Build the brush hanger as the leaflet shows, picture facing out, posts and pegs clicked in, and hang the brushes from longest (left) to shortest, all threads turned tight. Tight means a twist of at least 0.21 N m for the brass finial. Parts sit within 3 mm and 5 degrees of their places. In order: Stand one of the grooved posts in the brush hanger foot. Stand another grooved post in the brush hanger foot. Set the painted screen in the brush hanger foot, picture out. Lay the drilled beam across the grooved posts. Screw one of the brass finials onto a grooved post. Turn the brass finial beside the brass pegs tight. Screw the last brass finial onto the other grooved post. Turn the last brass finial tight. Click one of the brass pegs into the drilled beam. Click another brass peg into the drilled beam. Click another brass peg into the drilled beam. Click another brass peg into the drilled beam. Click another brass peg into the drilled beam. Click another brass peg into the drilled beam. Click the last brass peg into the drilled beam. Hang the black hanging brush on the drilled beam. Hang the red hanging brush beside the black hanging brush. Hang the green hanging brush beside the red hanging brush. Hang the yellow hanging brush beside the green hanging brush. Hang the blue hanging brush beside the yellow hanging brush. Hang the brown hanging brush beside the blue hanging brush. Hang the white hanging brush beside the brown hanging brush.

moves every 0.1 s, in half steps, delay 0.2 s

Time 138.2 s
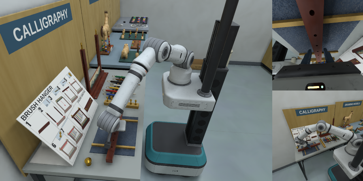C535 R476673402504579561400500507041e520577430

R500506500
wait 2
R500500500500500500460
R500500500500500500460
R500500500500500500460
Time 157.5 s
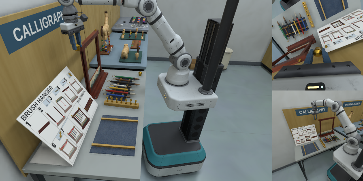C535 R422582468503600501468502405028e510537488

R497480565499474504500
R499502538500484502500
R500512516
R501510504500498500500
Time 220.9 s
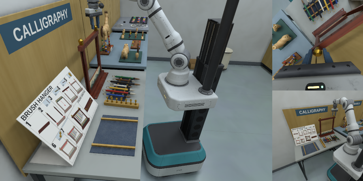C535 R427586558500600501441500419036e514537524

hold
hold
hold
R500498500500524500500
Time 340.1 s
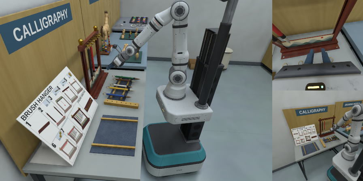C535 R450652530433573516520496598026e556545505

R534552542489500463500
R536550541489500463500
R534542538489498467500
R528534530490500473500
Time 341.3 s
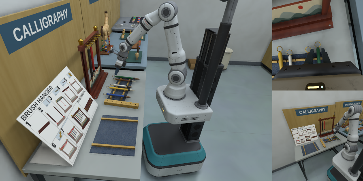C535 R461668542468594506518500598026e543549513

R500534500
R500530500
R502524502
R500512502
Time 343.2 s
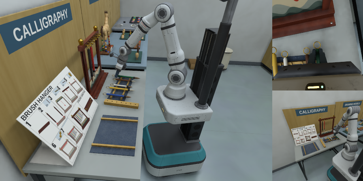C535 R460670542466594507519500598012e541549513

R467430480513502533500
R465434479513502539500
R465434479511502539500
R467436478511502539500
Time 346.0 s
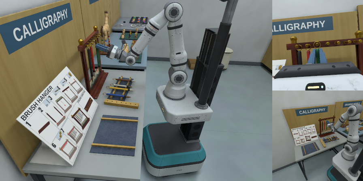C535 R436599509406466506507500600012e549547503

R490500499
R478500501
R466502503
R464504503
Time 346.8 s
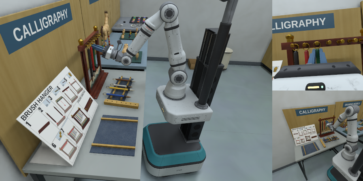C535 R428601509406465506507500600012e542549503

hold
R500502500500500500514
hold
hold
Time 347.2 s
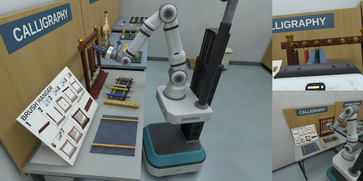C535 R428601510406465506507500600012e541549503

R500500500
hold
hold
R506500499
R518504499
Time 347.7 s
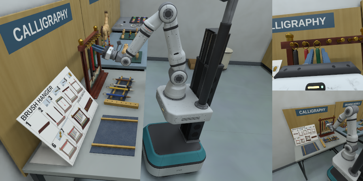C535 R428601510406465506507500600026e541549503

R532512498500500498500
R542522498499500492500
R540532498498500484500
R530542500494500475500
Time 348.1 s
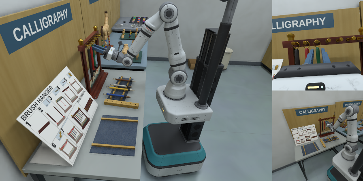C535 R433604509406467506507500600026e544548503

R516550500493498467500
R510552499493498463500
R506554499495498462500
R504556497494498460500
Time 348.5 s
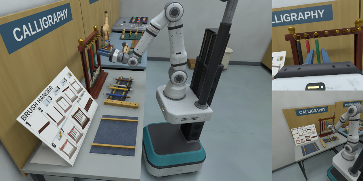C535 R438612509401484506506502600026e552546503

R503558495494498460500
R505556495492498461500
R509556495492498461500
R509556495492498461500
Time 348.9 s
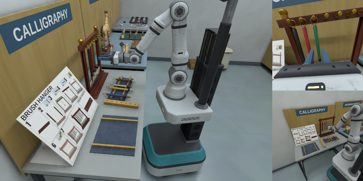C535 R439623509401511505506505600026e557545502

R511556492494498460500
R513558492494498460500
R515558492494500460500
R517556492495500462500
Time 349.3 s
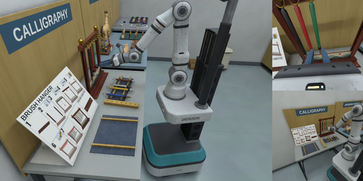C535 R441636507409541503506508599026e559545502

R519556491496500460500
R519554493496500460500
R521552493498502460500
R523552491499502462500
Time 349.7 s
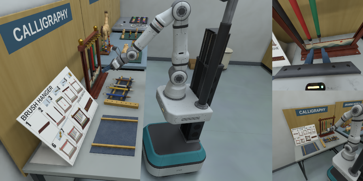C535 R444646506421561501508509599026e557545502

R525550488499504462500
R525548488499504462500
R525548490501504462500
R527548488503504461500
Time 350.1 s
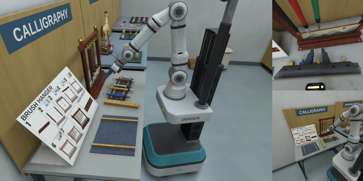C535 R449657504442582502513507599026e552546502

R525542490503506465500
R521532491502506471500
R516520496501504480500
R508510497
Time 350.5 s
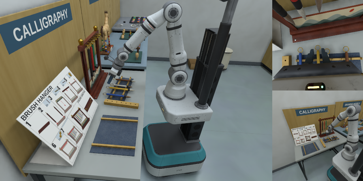C535 R454665502462592505517501598026e544548501

hold
hold
hold
R500510500
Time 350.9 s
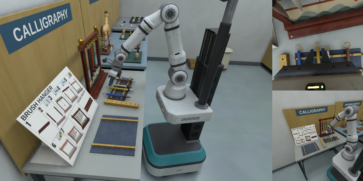C535 R455667502468594506518500598026e542548501

R500522500
R500532500
R498534500
R500530500500498502500
R500524500
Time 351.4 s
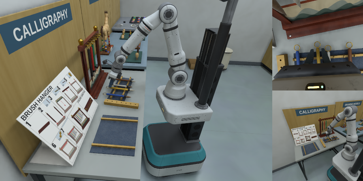C535 R455672502468594506518500598026e538550500

hold
R500504500
hold
hold
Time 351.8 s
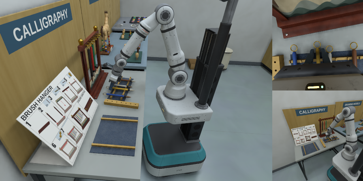C535 R455676502467594506518500598026e536550500

R500500500500500500474
hold
hold
hold
hold
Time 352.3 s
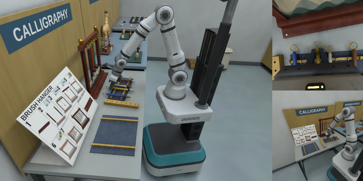C535 R455676502467594506518500598012e536550500

hold
R500492500
R500476500
R496458503499500504500
R493442505499500510500
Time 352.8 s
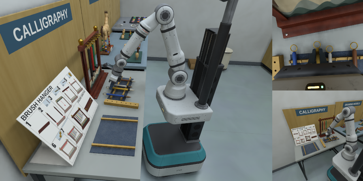C535 R455675502467594506518500598011e537550500

R487436508497500521500
R483438510498500531500
R480442515497500537500
R476444517497500539500
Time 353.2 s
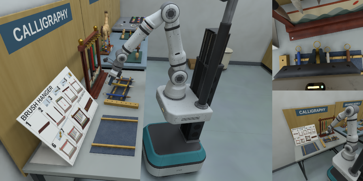C535 R453662503455589504517504598011e548547501

R478444517498498541500
R478442519498498541500
R480442519500500542500
R481444521500500540500
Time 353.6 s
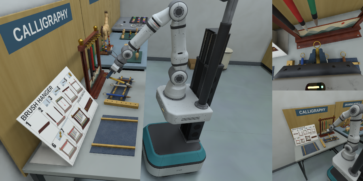C535 R449652506435576503515509598011e557545502

R483446525504500540500
R483446523504498540500
R485448524506500542500
R483450523506500542500
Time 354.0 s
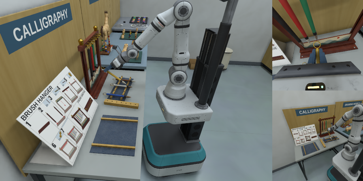C535 R445640511415552503511512599011e561545502

R483450523508500541500
R483450521508498539500
R485446520508500539500
R486446518508500541500
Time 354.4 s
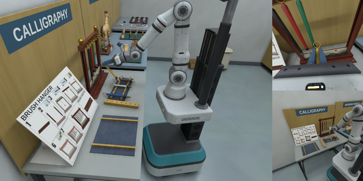C535 R442631514404529504507511599011e559545503

R490442516510500541500
R494440513510502541500
R501434510509502539500
R507430505509502539500
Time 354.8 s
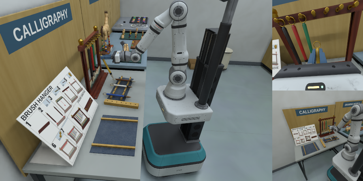C535 R439620518400502505505507600011e554546505

R506426503509502537500
R500428500507504535500
R490442497506504527500
R478464499504502516500
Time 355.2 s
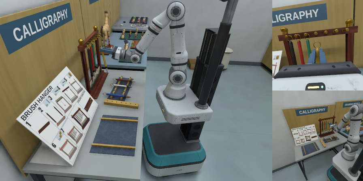C535 R440604519404473506506501600011e552546505

R478484501
R486496502500500502500
hold
hold
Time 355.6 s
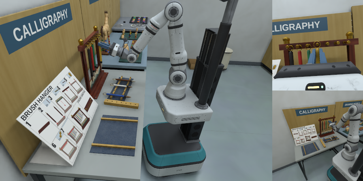C535 R436599519406466506506500600011e549547505

hold
R490500501
R478500503
R466502505
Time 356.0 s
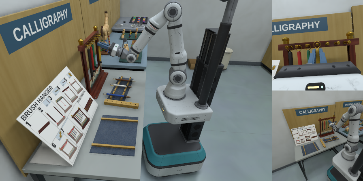C535 R435599519406466506507500600011e548547505

R464504503
R472508502
R486510500
R496506501
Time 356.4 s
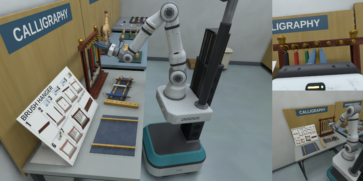C535 R429600519406466506507500600011e543548506

hold
hold
R500500500500500500515
hold
hold
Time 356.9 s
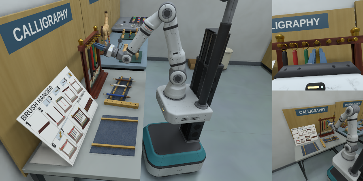C535 R429601520406466506507500600013e541549506

hold
R508502499
R518506499
R532514498500500498500
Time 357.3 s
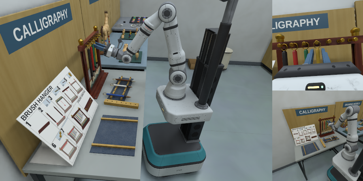C535 R429601519406466506507500600026e541549506

R542522494499498492500
R541532490496498484500
R533540487494496475500
R518548483493496467500
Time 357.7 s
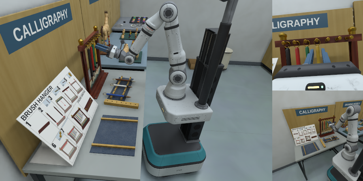C535 R435605519405469506506500600026e546547506

R509552481495494462500
R503554477492494461500
R501554476492494461500
R502554473492496461500
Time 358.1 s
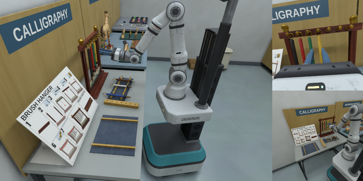C535 R439616515400495503503504600026e554546504

R502554471494496460500
R504554471494494460500
R506554469494494460500
R508554471492496461500
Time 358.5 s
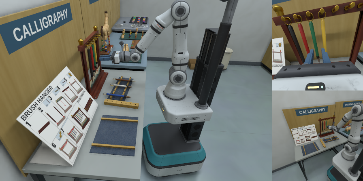C535 R439625510402518500502508600026e559545503

R508556469494498460500
R510554468494498460500
R513554466496498460500
R515552464496498460500
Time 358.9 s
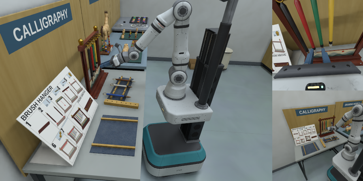C535 R441636504410544497502511599026e559545502

R515554464496500460500
R515552464499502462500
R519554461501504462500
R522554458501504462500
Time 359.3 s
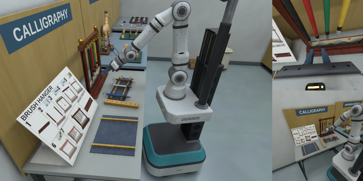C535 R444648496427569495505512599026e556545501

R522552458503506461500
R524552456505506461500
R524552456507508461500
R523548460507508467500
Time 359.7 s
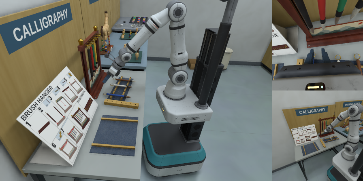C535 R448657489445584499511509599026e548547498

R520538467506508473500
R515524478505504481500
hold
hold
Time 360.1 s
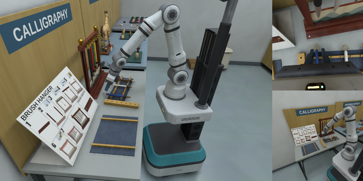C535 R452667481466594506518500598026e540549494

hold
R500500500
R500502500
R500510500
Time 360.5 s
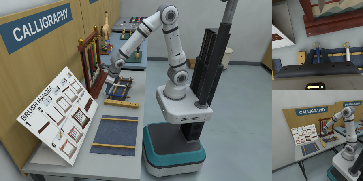C535 R453667481467594506518500598026e539550494

R500522500
R500532500500502500500
R500534500
R500530500
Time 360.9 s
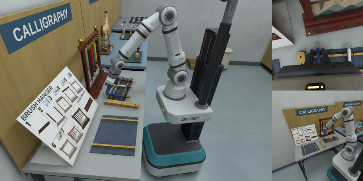C535 R453672481467594506519500598026e537550493

R500524500
R500514500
hold
hold
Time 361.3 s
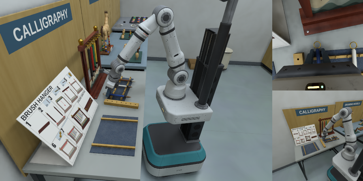C535 R452676481467594507519500598026e533552492

hold
R500500500500500500474
hold
hold
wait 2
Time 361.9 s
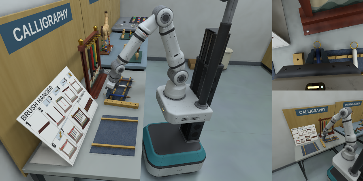C535 R453676481467594507519500598012e533552492

hold
R500490500
R500476502
R497458505499498504500
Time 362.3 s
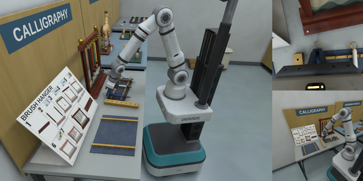C535 R452675481467594507519500598011e533552493

R493446511497496510500
R488442518497492519500
R485446526496488529500
R482450531495486535500
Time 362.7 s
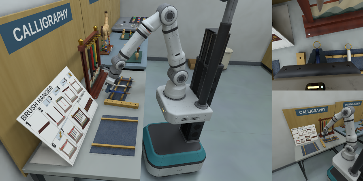C535 R451666483461592504516502599011e541549495

R482452533495484537500
R482452531497486537500
R484454530497486539500
R484452532497486539500
